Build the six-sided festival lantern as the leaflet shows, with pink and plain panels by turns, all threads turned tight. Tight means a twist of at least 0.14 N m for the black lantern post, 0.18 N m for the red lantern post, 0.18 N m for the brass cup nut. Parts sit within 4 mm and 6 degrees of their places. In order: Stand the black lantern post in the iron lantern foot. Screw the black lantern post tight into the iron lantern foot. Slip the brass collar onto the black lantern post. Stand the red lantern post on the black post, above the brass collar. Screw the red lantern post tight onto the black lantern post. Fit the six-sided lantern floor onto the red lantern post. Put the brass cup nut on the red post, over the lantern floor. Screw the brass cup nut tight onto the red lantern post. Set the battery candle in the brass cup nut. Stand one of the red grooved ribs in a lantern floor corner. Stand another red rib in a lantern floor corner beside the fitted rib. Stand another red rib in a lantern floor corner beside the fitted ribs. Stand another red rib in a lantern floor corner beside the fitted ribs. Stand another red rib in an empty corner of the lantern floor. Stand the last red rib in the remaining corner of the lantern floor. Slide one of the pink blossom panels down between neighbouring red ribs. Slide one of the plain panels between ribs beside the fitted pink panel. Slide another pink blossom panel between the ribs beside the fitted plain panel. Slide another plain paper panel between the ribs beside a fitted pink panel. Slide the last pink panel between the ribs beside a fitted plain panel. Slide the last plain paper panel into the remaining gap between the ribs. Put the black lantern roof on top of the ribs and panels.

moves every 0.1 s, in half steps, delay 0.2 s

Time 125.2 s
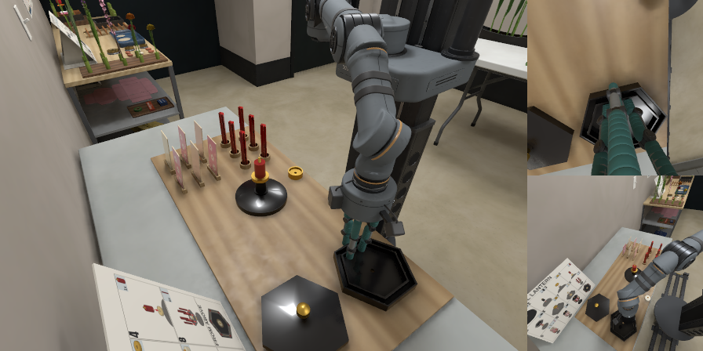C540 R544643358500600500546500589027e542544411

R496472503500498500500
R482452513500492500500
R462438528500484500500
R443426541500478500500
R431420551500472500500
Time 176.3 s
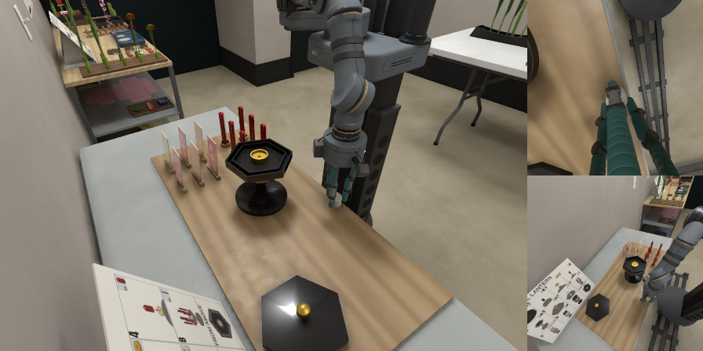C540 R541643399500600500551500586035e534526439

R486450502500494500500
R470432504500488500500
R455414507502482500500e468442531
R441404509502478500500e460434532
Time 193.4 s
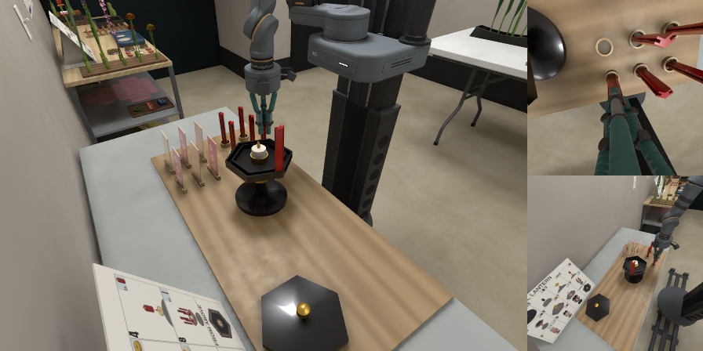C540 R493621455500600500411500546012e504494479

hold
hold
R500488498
R500474498500502500500
R495456491500510500500
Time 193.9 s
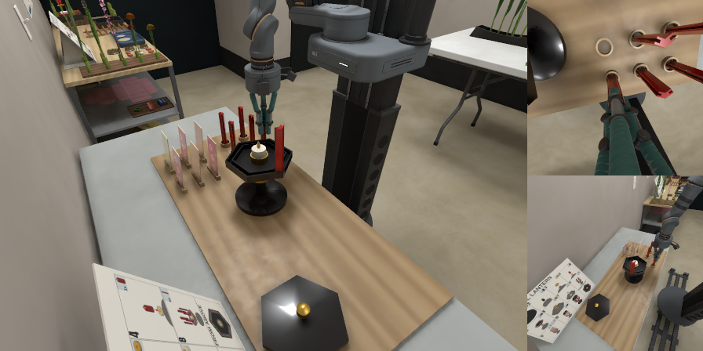C540 R493620455500600500411500546011e504494479

R487444482500522500500
R479440467500540500500
R471440458502556500500
R467440452502562500500
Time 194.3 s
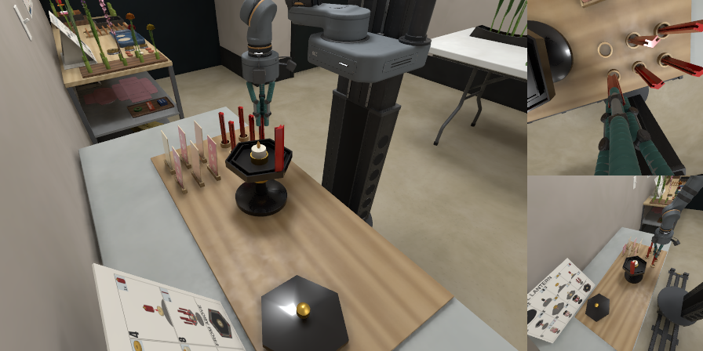C540 R490609451500600499420500560011e505488483

R466440450500564500500
R466440450500564500500e493496497
R466440450500564500500
R466440450500564500500
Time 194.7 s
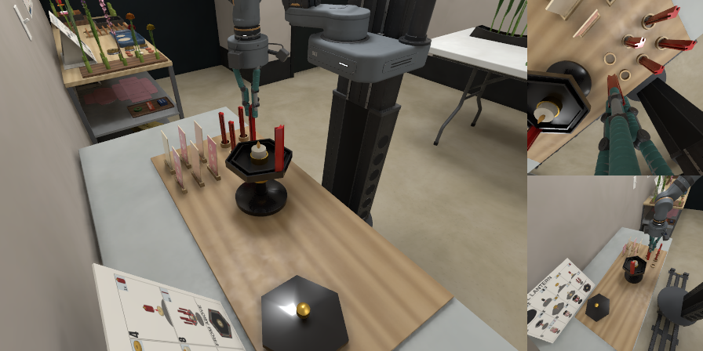C540 R484597442501600500451500587011e504486482

R466440448500564502500
R468442448500566502500
R472446448500566502500
R481456440500566500500
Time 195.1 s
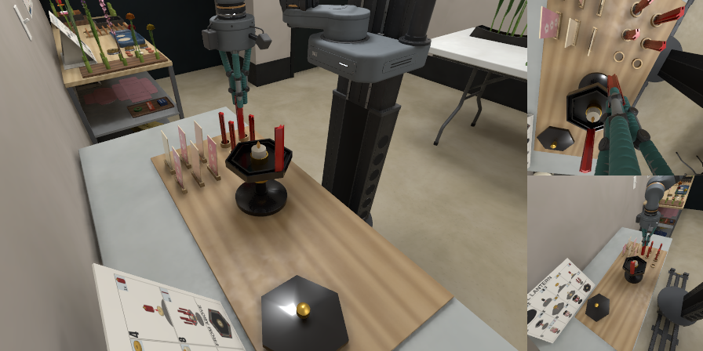C540 R476583430500600500502500600011e501485478

R490468433500568500500
R503484427500568502500
R517496423500568502500
R524506420500566502500
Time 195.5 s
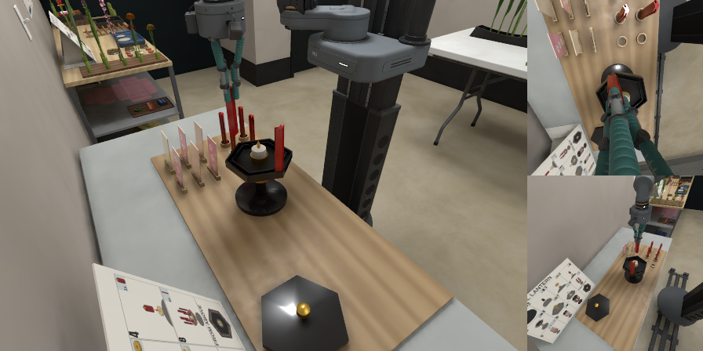C540 R474575417501600500550500587011e499487468

R526510419500564500500
R529512421500562500500
R527512425498560500500e510534442
R524510434498554502500e510536446
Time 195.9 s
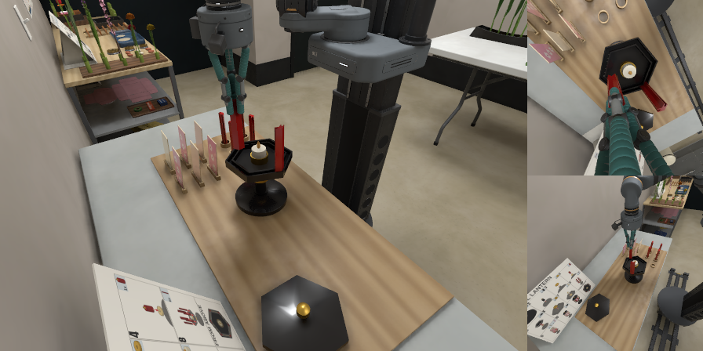C540 R479577399501600501584499553011e500493453

R520510446498544500500e507528454
R511512466498528500500
R506516483498514500500
R501510494
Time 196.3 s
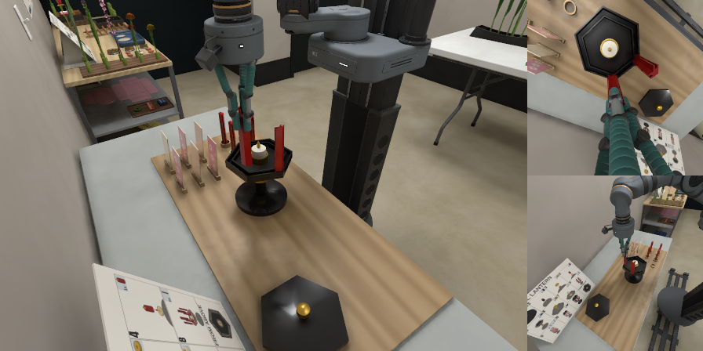C540 R483579388500600501597499524011e502499443

R500502500500502500500
hold
hold
R500508500500496500500
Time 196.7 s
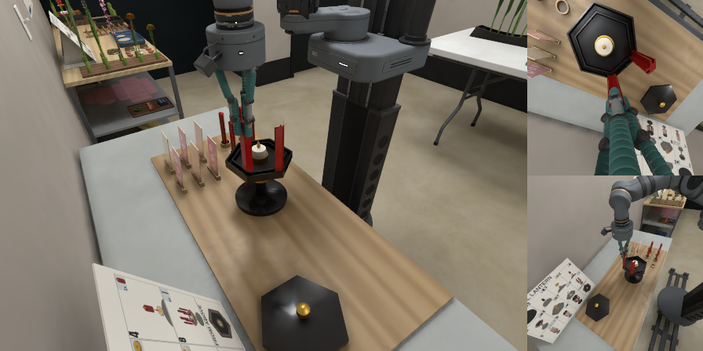C540 R484581387500600500598500521011e502500442

R500516500500494500500
R500522500500494500500
R502524498
R502520498
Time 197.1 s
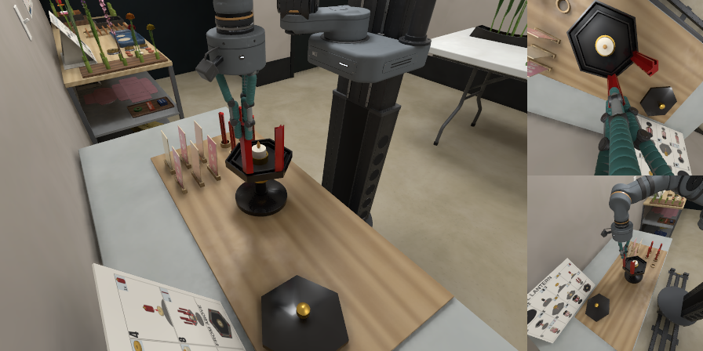C540 R483583387500600500597500524011e502501442

R500516498
R500510498498500500500
hold
hold
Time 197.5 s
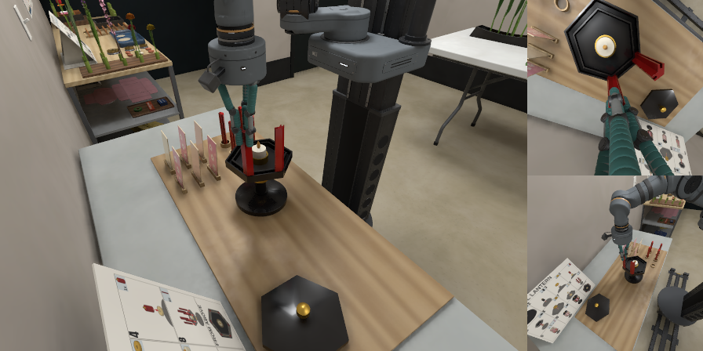C540 R484587387500600500597500525011e501503441

R500502498500500500512
hold
hold
hold
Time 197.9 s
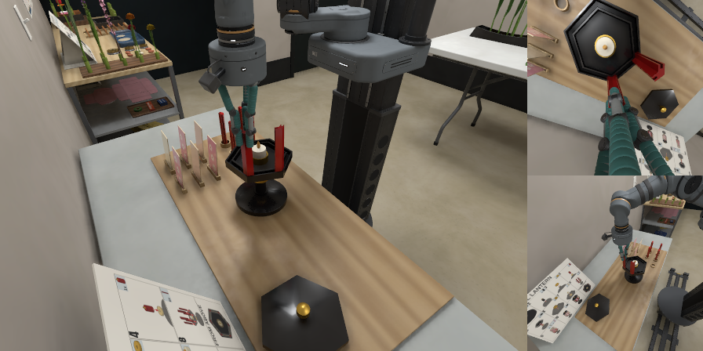C540 R484587387500600501597500525016e501503441

hold
hold
hold
hold
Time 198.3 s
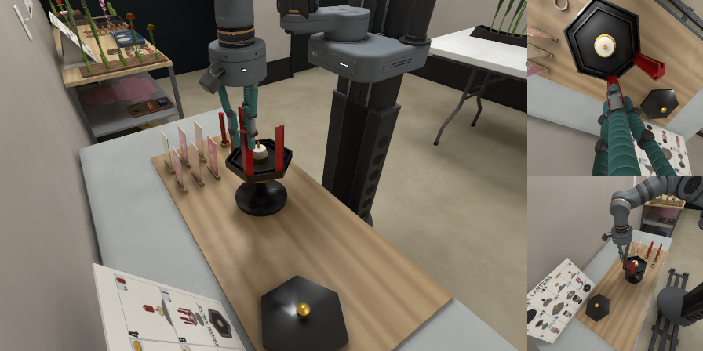C540 R484587387500600500597500525023e501503441

R498488500500500500512
R498474500
R500452502
R499436510500496500500
R489448548500492500500
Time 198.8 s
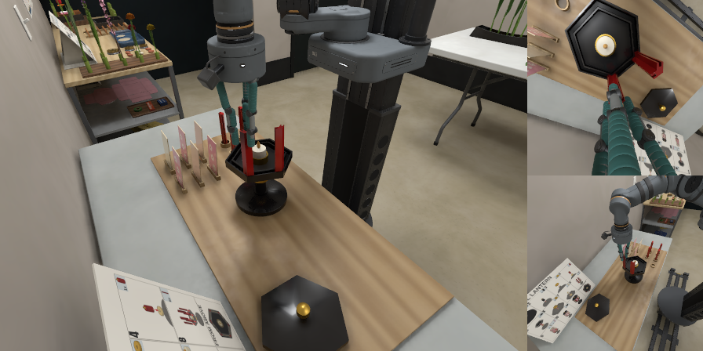C540 R483583387500600500597500525031e502500442

R477472592500488500500
R469490618500488500500
R469500620500488500500
R473514615502488498500
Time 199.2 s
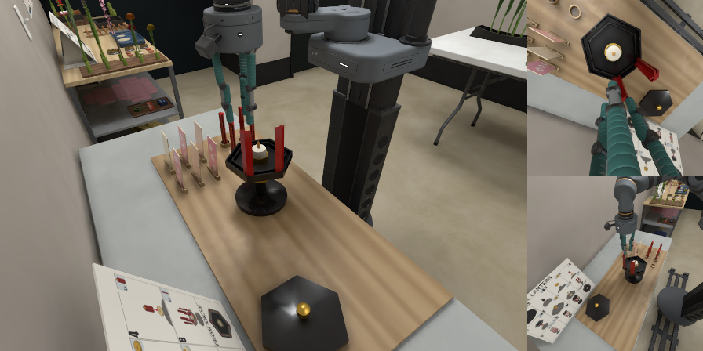C540 R480574400499600500595501531036e501491458

R474528611502486498500
R474544607502486500500
R475558603502488500500e493504564
R478568594502488500500
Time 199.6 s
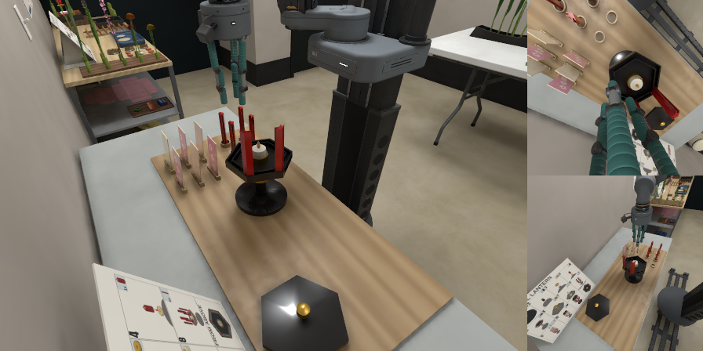C540 R474579424500600499592501540036e500486476

R479576588502488500500
R478580586500488500500
R478576584500490498500
R481566574500490500500
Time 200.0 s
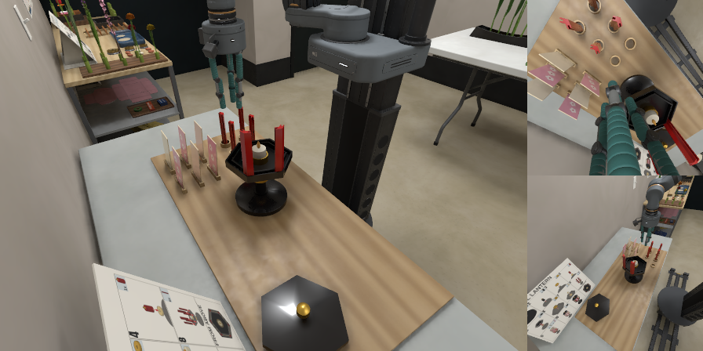C540 R470594445500600500587500549035e497489486

R485556559500492500500
R493542535500494500500
R497528519
R499512506
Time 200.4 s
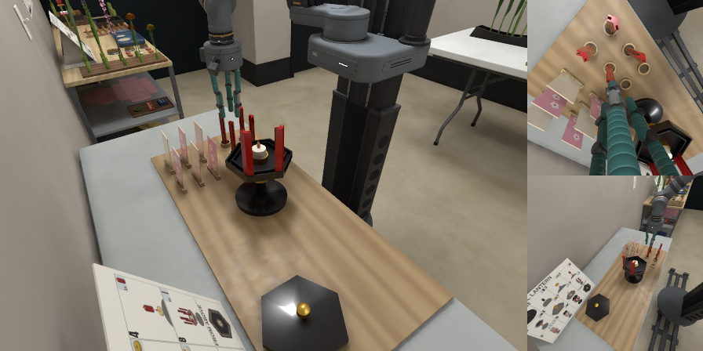C540 R466608459500600500584500554036e493493491

hold
hold
R502510500
R504522499
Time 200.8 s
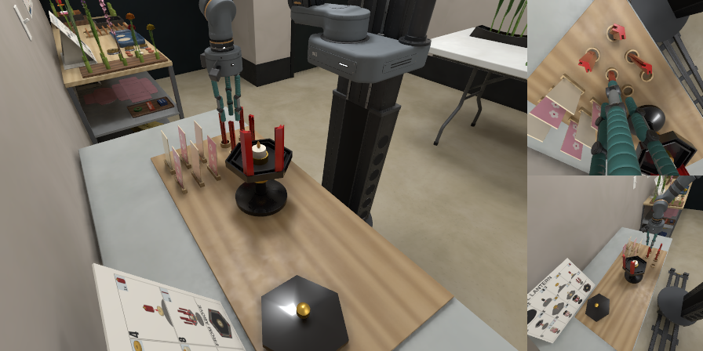C540 R466610460500600500583500555036e493494491

R504536499
R504544499
R502538500
R500526500
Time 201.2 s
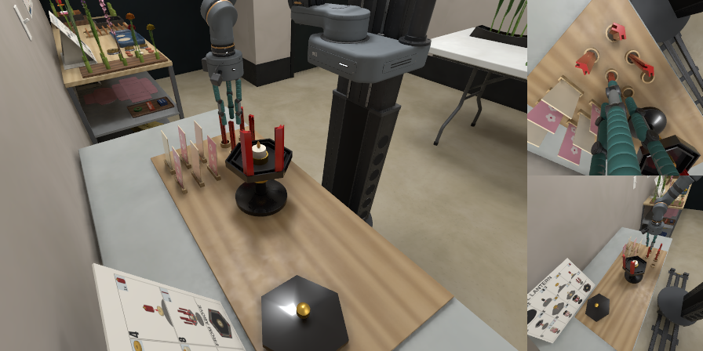C540 R467616460500600500584500555036e491498488

R500512500
R500504500
hold
R500500500
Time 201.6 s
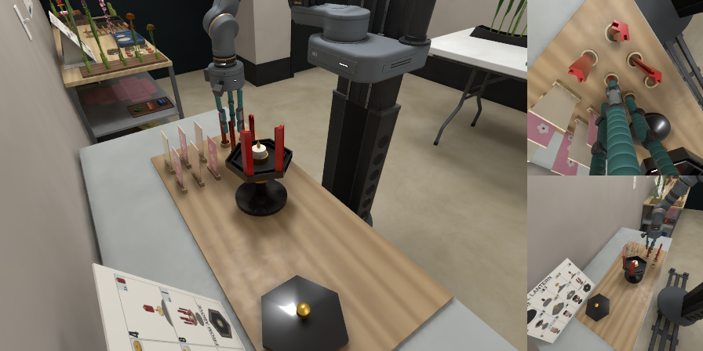C540 R467621460500600500583500555036e490500487

R500500500500500500464
hold
hold
hold
hold
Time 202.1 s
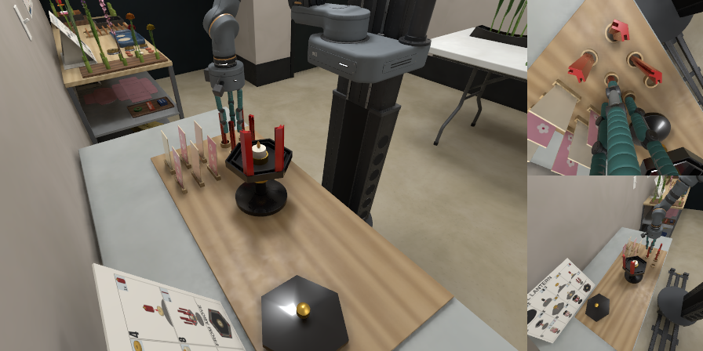C540 R467621460500600500584500555028e490500487

hold
hold
hold
hold
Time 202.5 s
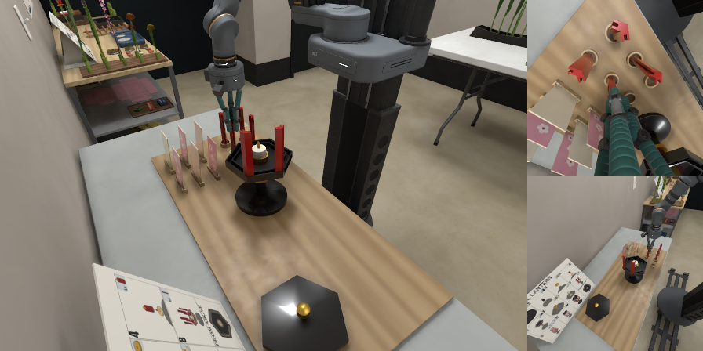C540 R467621460500600500584500555012e490500487

hold
hold
hold
R500488500
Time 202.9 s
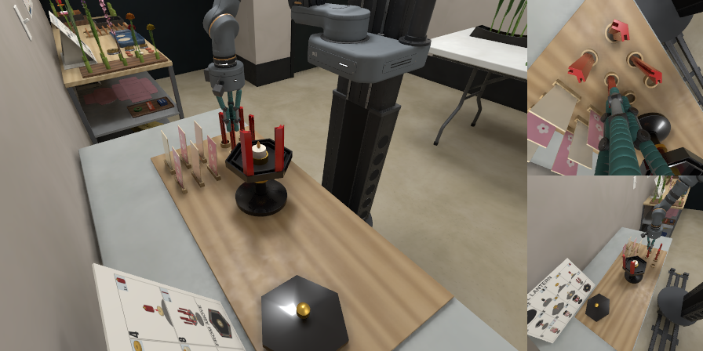C540 R467621460500600500584500555011e490500487

R502474498500502500500
R508454489500504500500e520476509
R519438479500506500500e530468510
R533424461500508500500
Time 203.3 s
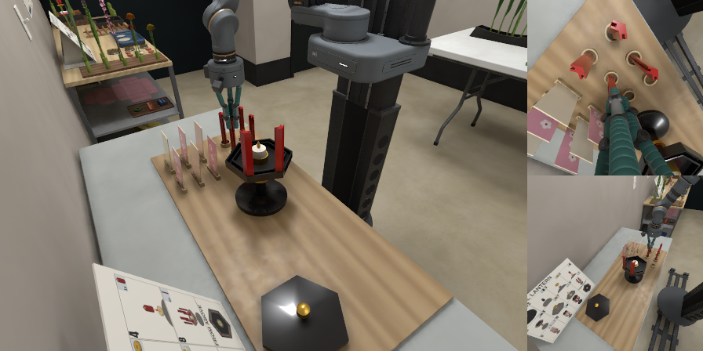C540 R467615459500600500584500554011e493497488

R547418447502512500500
R551414438502516500500
R553414435502516498500
R557420433502516498500
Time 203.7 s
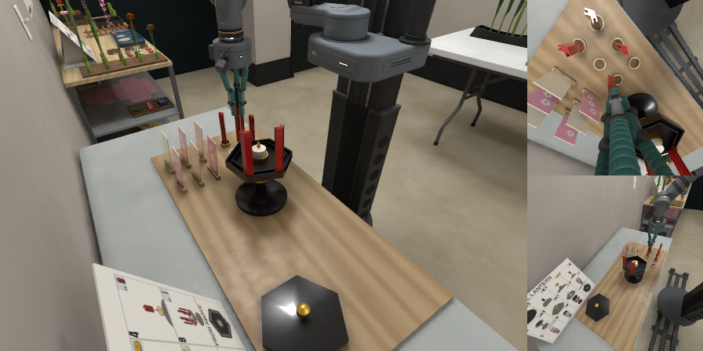C540 R476598449499600500589501546011e502487488

R560426428500516498500
R567442421500516500500
R572458416500516500500
R576476412502516500500
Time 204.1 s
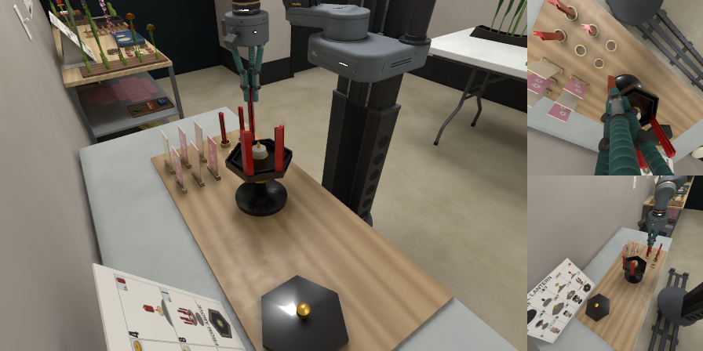C540 R489582434500600500594500535011e508482483

R576490412500516498500
R565498422500514498500e522526442
R553502437500510498500e517522453
R535508462498506500500e514516470
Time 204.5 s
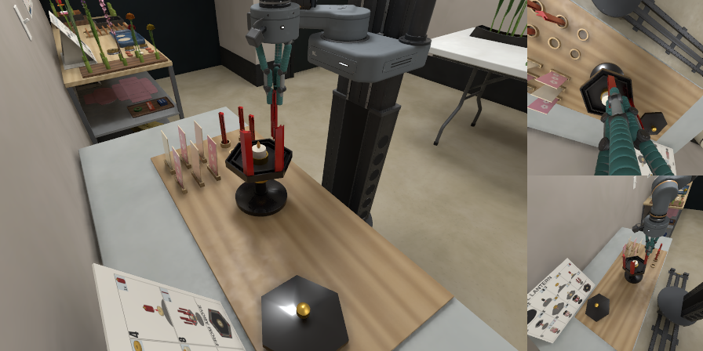C540 R504579416500600501597500524011e513485470

R517514479498504500500e508512485
R505510493e501504494
hold
hold
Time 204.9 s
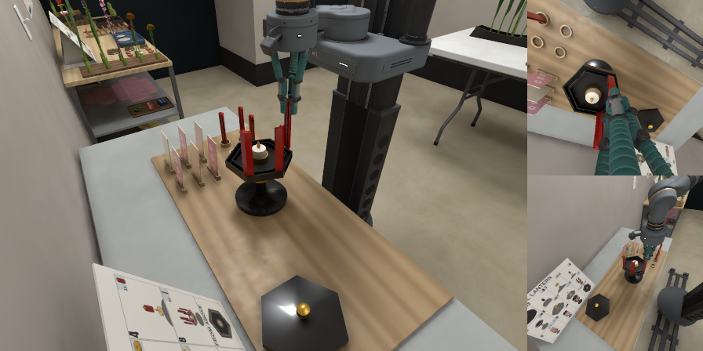C540 R509581410500600501598500521011e515488465

hold
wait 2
R500508498
R500518498500498500500
R502522498
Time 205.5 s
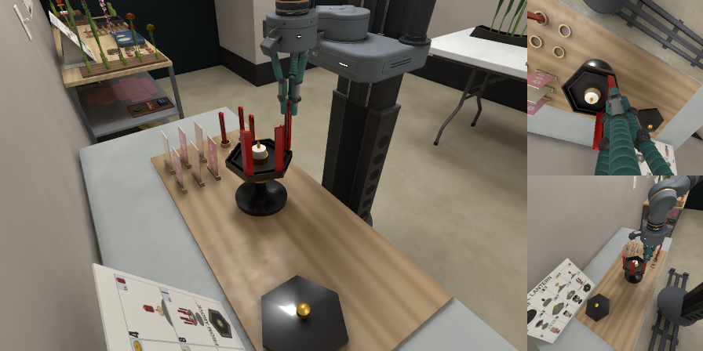C540 R509581410500600500598500521011e515488465

R502522500
R502520500
R502516500
R502510500
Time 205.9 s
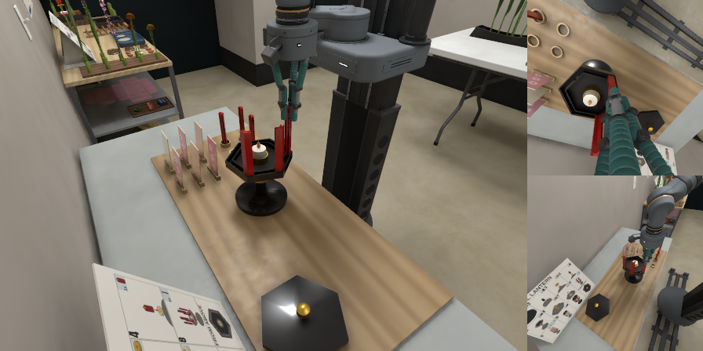C540 R509586410500600500598500522011e515490464

hold
hold
R500502500
R500502500500500498513
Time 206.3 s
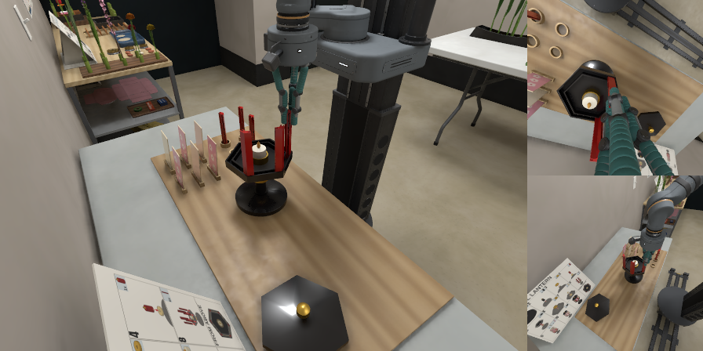C540 R509587410500600500598500522011e515490463

hold
R500500500500500500500
hold
hold
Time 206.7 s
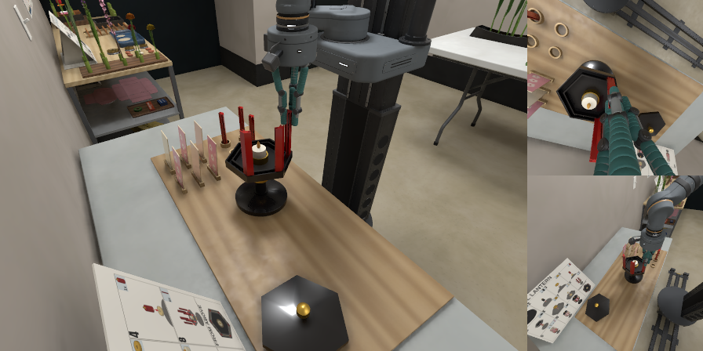C540 R509587410500600500598500522022e515490463

hold
hold
hold
R500488500500500500511
R500474500
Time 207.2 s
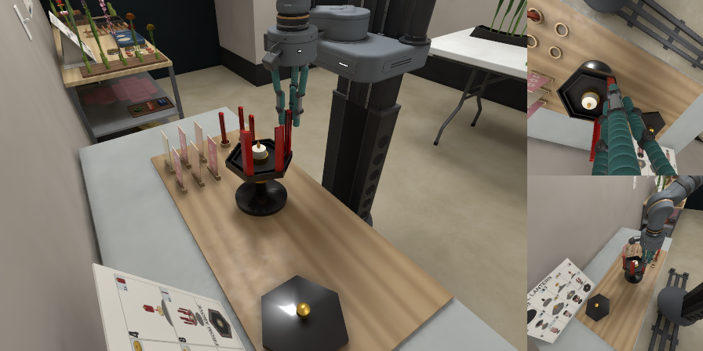C540 R509587410500600500598500522024e515490463

R497450505500498500500
R492436515500494500500
R475448552500490500500
R457476591500486500500
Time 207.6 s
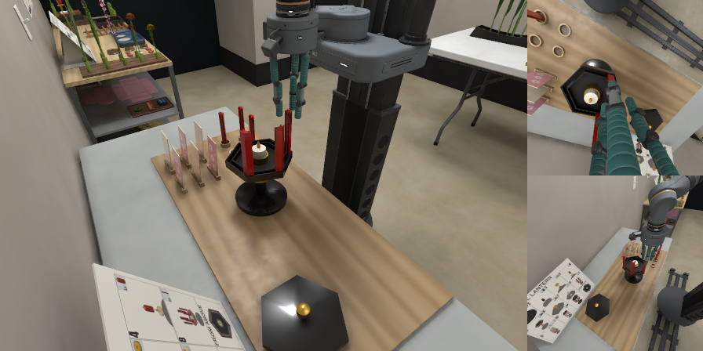C540 R509579411500600500597500523035e515488465

R448498613500484500500
R448512615502484500500
R451532608502486500500
R452550600502486500500
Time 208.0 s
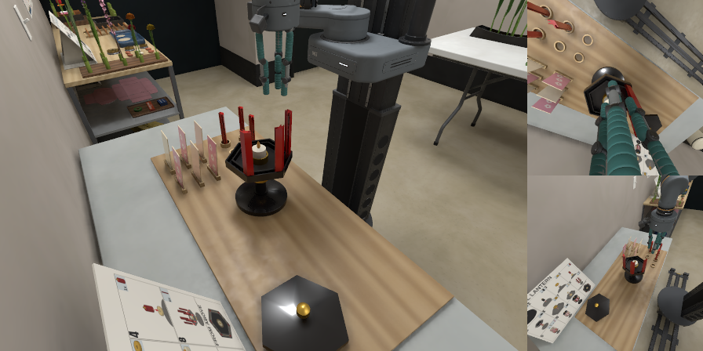C540 R499576433500600499594501534035e513479485

R457566593502484500500
R460578587502484500500
R461586581502486500500e481526519
R463586576500488500500
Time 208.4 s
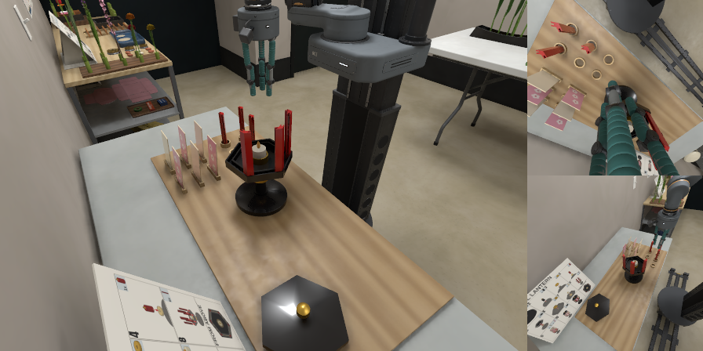C540 R490587451500600500590500544035e511479494

R468576569500488502500
R474564556500490502500
R483546535500494502500
R492530517
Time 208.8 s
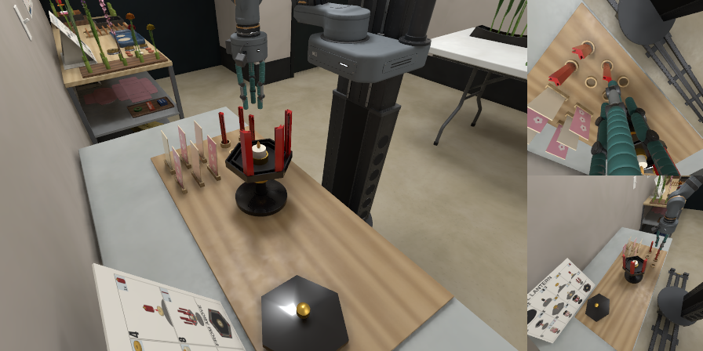C540 R483606468500600500585500553035e505486497

R499514504500498500500
hold
hold
R502508500
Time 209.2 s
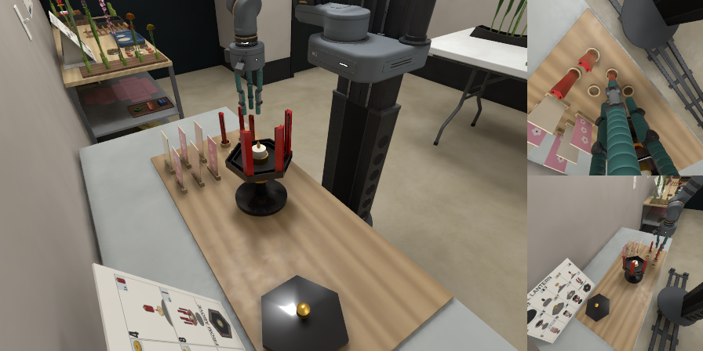C540 R482610470500600500584500554035e503488496

R504520501
R504536501
R502544500
R500538500
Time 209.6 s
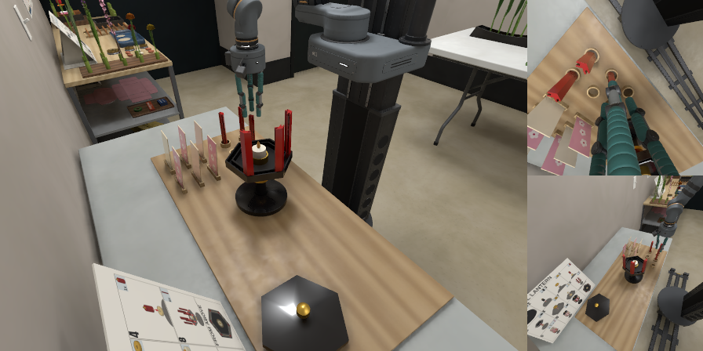C540 R482613470500600500584500554035e502489495

R500526500
R500514500
R500504500
hold
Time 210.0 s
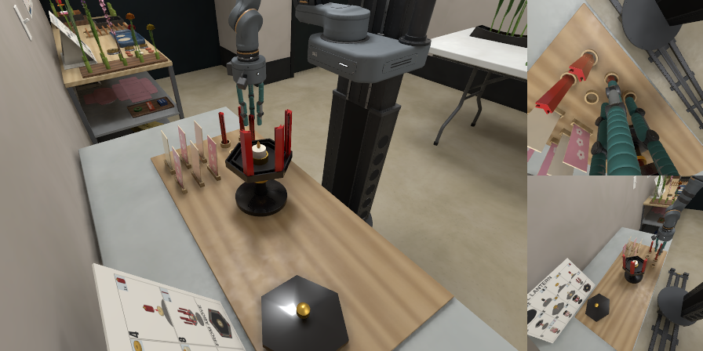C540 R482621470500600500584499554035e500495492

hold
R500500500500500500464
hold
hold
hold
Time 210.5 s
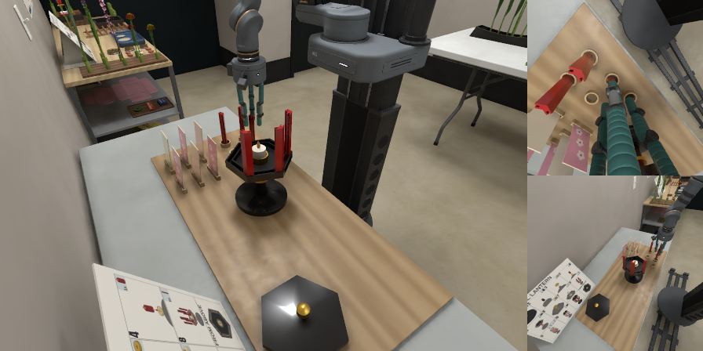C540 R482621470500600500584500554029e500495492

hold
hold
hold
hold
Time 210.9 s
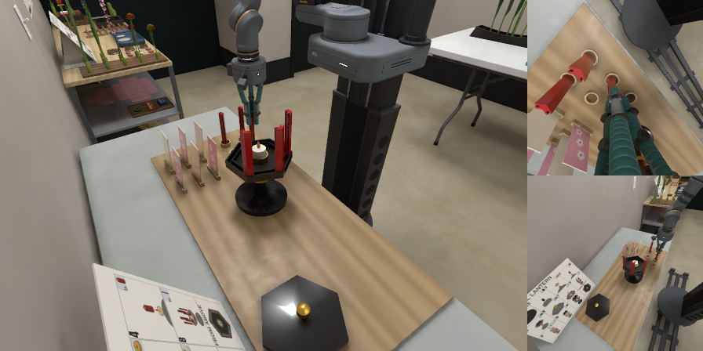C540 R482621470500600500584500554012e500495492

hold
hold
R500488500
R500474498500496500500
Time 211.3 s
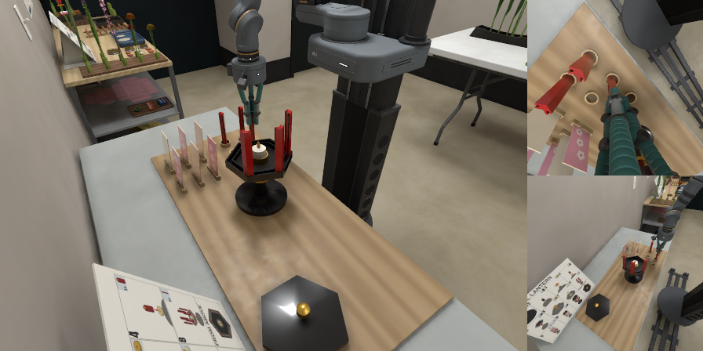C540 R482621470500600500584500554012e500495492

R499456490500486500500
R497446478500472500500
R495444464500452500500
R493446453500436500500
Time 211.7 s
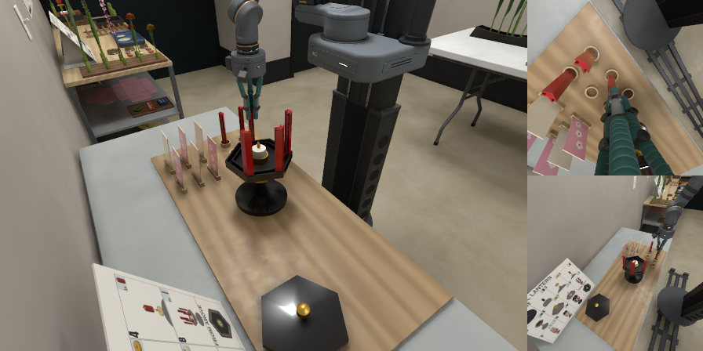C540 R482614469500600500580500560012e501491493

R490448447500428500500
R490448445502428500500
R492446445500428500500
R492446447500428500500
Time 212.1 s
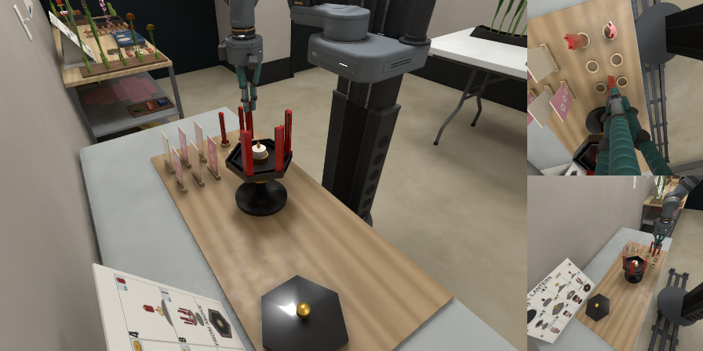C540 R480600458500600500538500593012e503484491

R492448447500428500500
R490448447500428500500
R490450445500428500500
R490454445500428502500
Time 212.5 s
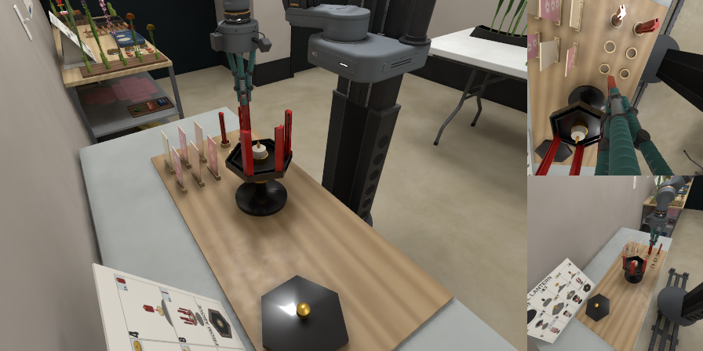C540 R478589446500600500485500599011e503481488

R489462441500426502500e495508468
R488470435500426500500
R490482431500426500500
R487492427500426500500
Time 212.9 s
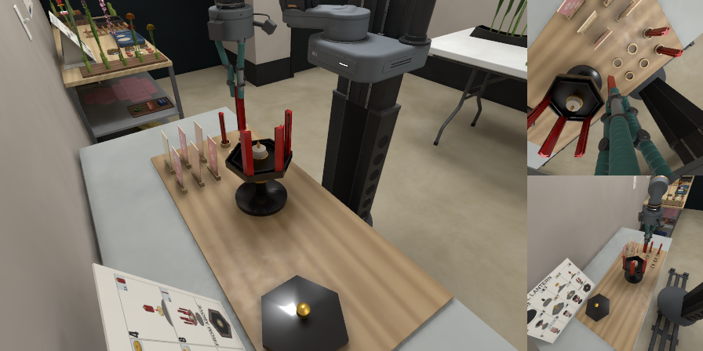C540 R476580433500600500436500577011e501482480

R487496425500426502500
R487498425498428500500
R487500425498428500500
R487502427498430502500
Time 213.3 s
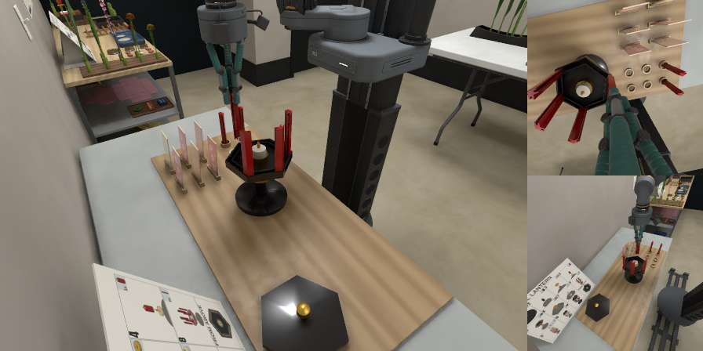C540 R473578418501600501405500532011e498486467

R490502435498438502500
R492502449498450500500
R493508467498466500500
R495514482498482502500
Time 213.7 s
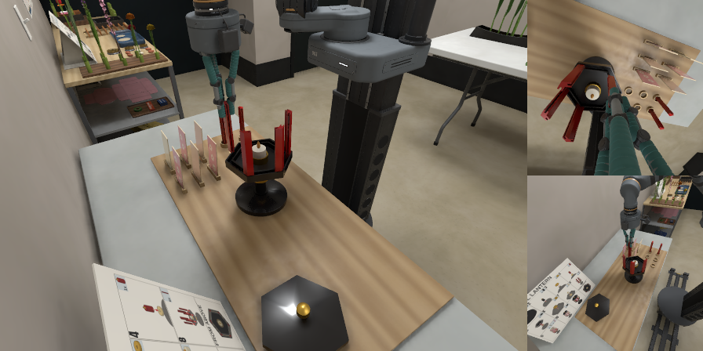C540 R471579404501600500401501487011e496492455

hold
R500502500500498500500
hold
hold
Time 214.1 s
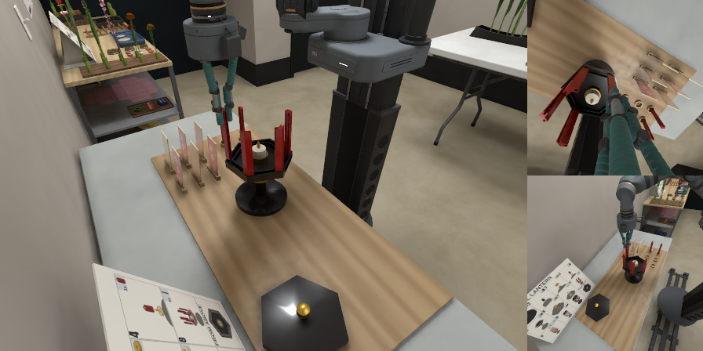C540 R470581401500600500402500479011e496493453

R500510502500502500500
R501518504
R501522504
R500522500
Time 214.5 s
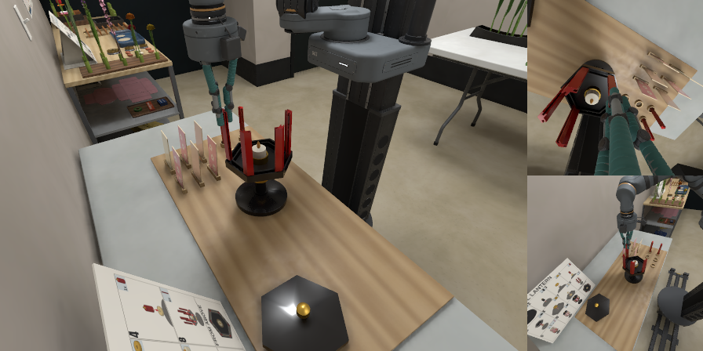C540 R470583402500600500402500479011e495494453

R500520498
R498518500
R498510500
hold
